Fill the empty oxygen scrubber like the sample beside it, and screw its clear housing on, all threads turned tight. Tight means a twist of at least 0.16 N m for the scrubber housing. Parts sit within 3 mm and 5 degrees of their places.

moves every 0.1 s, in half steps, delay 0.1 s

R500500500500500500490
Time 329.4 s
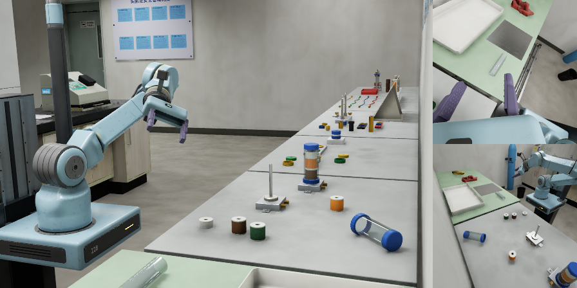C511 R463546548497551414412458478072e450538670

R503506503502498499500
R512516508504494500500
R524532520511488500500
R537550530517480499500
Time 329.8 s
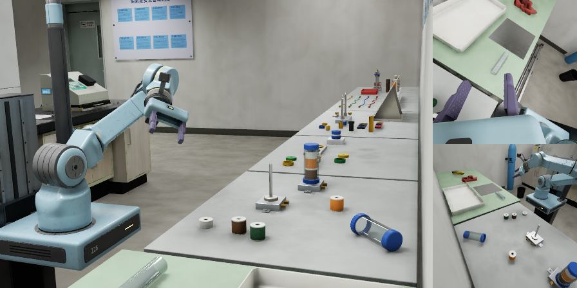C511 R465549549500553415413459474062e450537671

R547564536522474499500
R553572540524472500500
R556572543526472499500
R554572544526472499500e467438480
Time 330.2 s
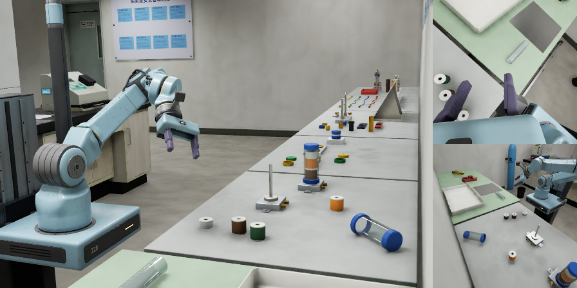C511 R476565558517567428421466449062e441528671

R552572545526470499500e473434468
R552572543526470499500e484436459
R554572544526472499500e494436448
R552572545525472498500e503438437
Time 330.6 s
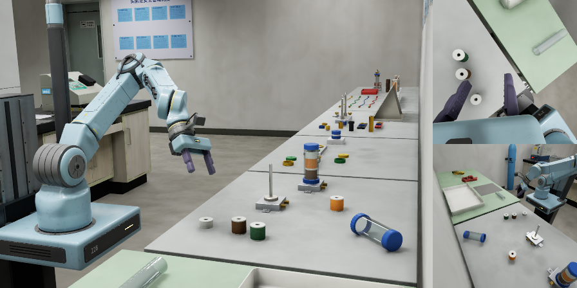C511 R488581568530579447434478428062e437515663

R552572545525470498500
R553576542526470499500
R552576534524474500500
R551576526522476499500
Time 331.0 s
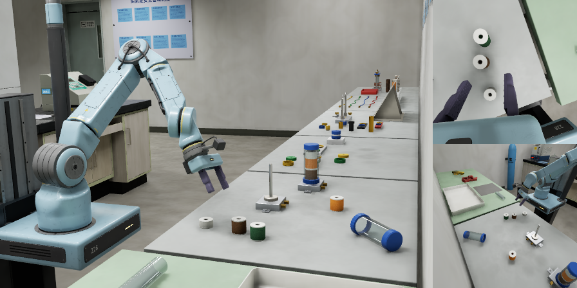C511 R500597577539587470451492413062e444507649

R541564513517482499500
R525544502510490498500
R512524497504494498500
hold
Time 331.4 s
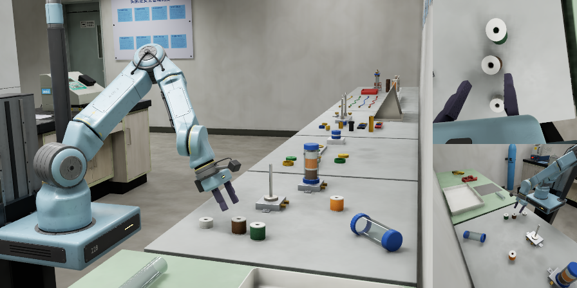C511 R506607578542588481459500409062e454512645

hold
hold
hold
R505512498
R514526496e523522497
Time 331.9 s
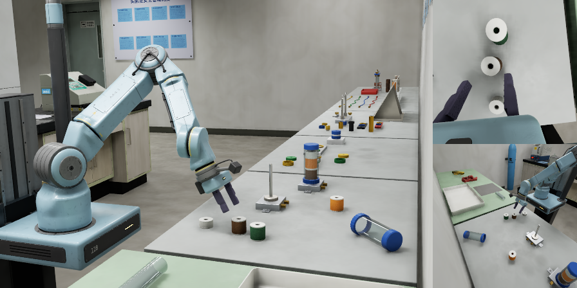C511 R506607578543588481459500409062e454512645

R522542495
R524548496
R522542501
R517528504
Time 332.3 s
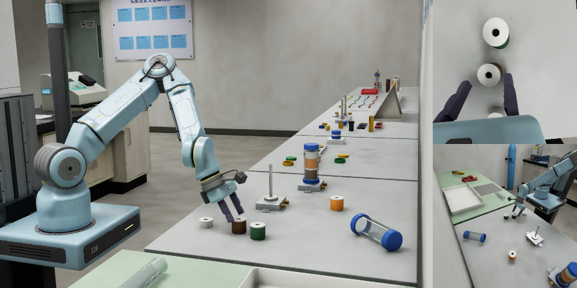C511 R511617577542589481459500409062e462522646

R509514500
hold
R500500500
R499498503500500500474
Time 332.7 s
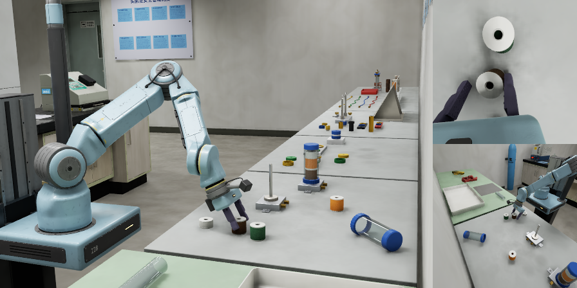C511 R512619578542588481459500409062e464525646

hold
R500500500
hold
hold
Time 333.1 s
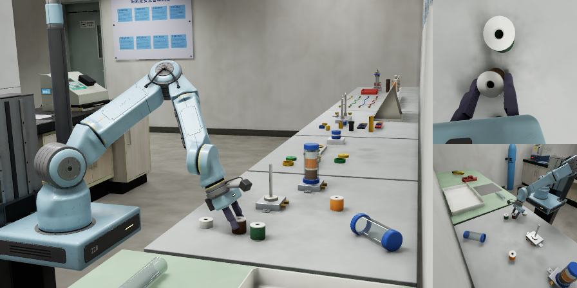C511 R512619578542588481459500409040e464524646

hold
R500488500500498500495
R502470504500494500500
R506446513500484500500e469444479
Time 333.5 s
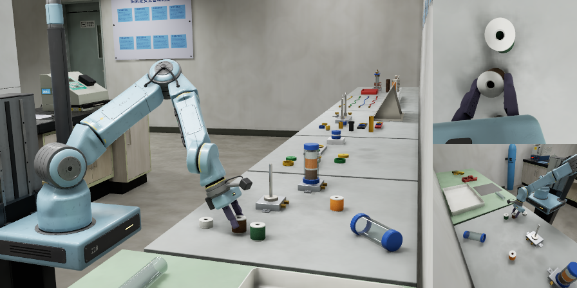C511 R512617578543589481461500408039e463524646

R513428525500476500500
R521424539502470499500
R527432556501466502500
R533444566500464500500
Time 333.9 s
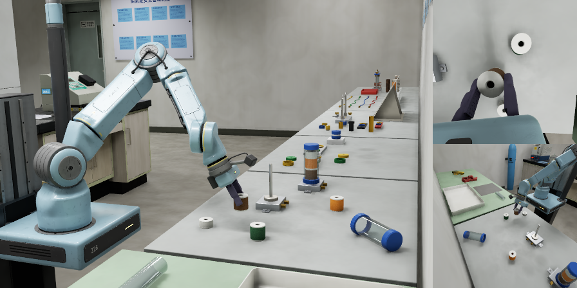C511 R517601586545589492482500402038e452508642

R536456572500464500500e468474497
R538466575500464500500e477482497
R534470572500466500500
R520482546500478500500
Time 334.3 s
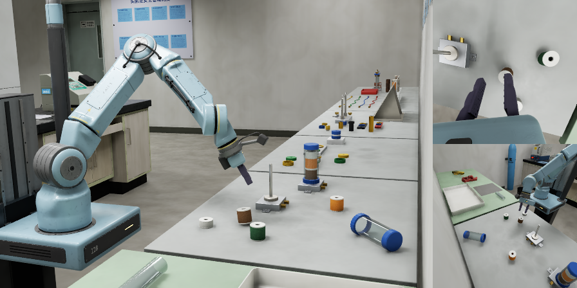C511 R523593600546589503506500400035e447504642

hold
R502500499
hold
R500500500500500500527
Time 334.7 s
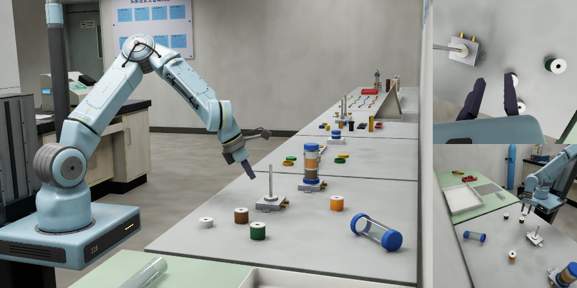C511 R525592604546589505513500401035e446504642

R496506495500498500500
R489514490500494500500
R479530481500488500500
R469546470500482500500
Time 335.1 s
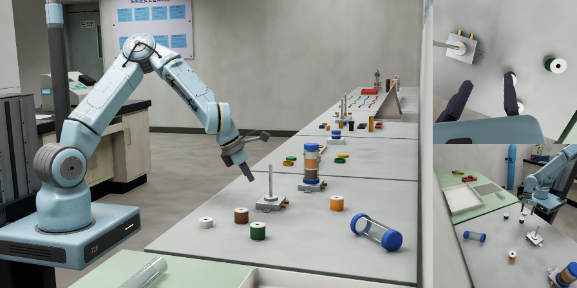C511 R524594603546589507516499401062e446503641

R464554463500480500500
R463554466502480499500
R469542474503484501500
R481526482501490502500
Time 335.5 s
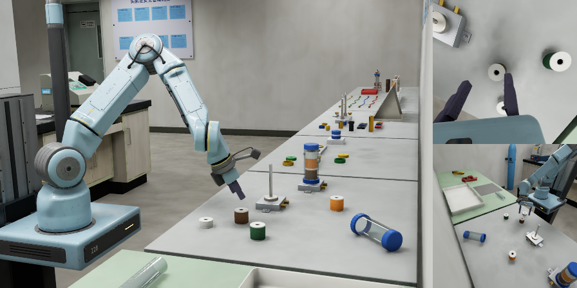C511 R515606595544589515531500405062e454505632

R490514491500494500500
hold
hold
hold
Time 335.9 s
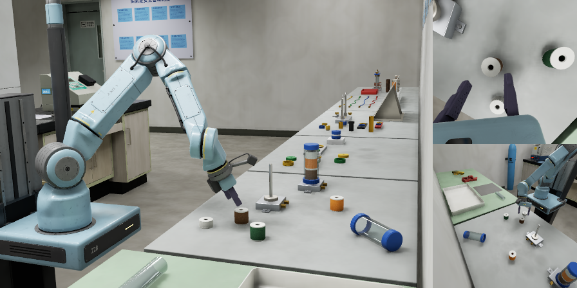C511 R514608594544589516533500406062e455505631

hold
R505512502
R511526506
R517542510e533550536
R519548513e536560543
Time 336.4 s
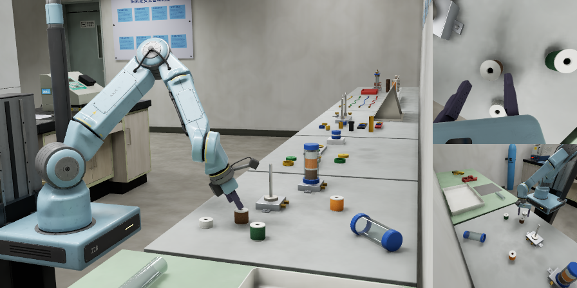C511 R516613595544589516533500406062e459511634

R515542515
R509528511
R503512507
R502504504
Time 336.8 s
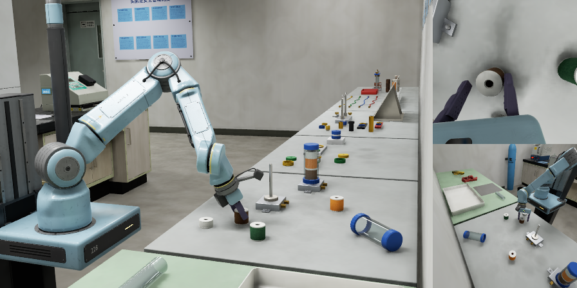C511 R519619597544589516533500406062e463518638

hold
R500500500500500500475
hold
hold
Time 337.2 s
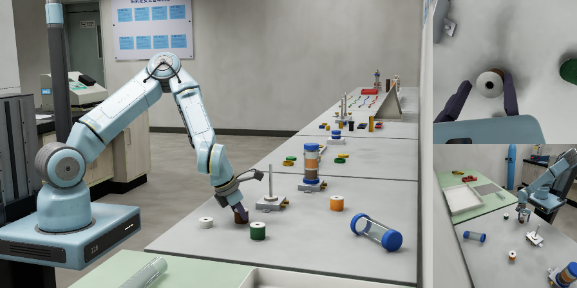C511 R519619598544589516533500406053e463518638

hold
hold
R500500500500500500496
hold
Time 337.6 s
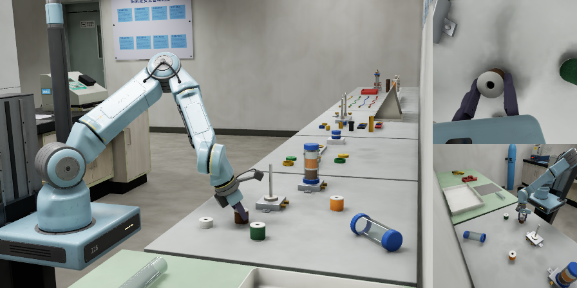C511 R519619598544589516533500406039e463518638

hold
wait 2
R500488500
R501472502500498500500
R506448508500496500500
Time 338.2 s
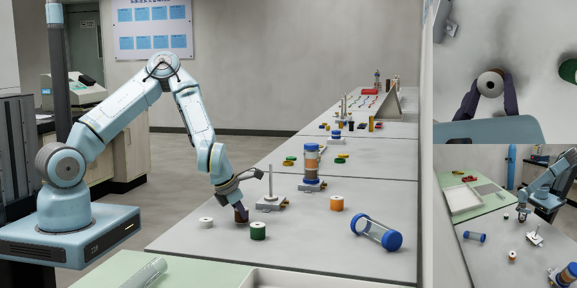C511 R519618598544589516534500406039e463517638

R511428519500494500500
R520418535500490500500e449450498
R527420547500488500500e453460503
R536430561500488500500e463476514
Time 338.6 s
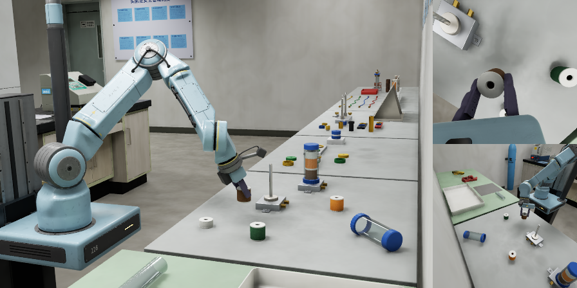C511 R522602603543589518539500408039e454508638

R540438572500488500500e472490521
R545446577500486500500e480500524
R545452577500486500500e488506523
R543456573500488500500e494508520
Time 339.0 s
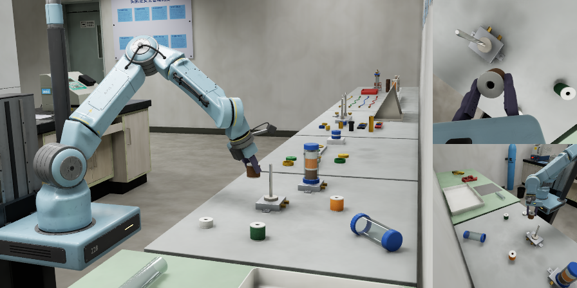C511 R532588621540589523549500413039e447506643

R537460564500490500500e498508516
R526472545500492500500
R515484528500494500500
R506492513
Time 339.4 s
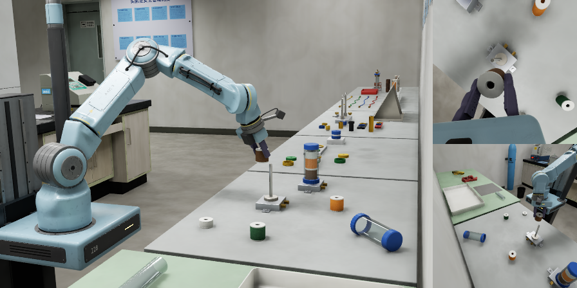C511 R538581631538589525554500416039e447507646

hold
R500500500
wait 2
R511502506
R523506512
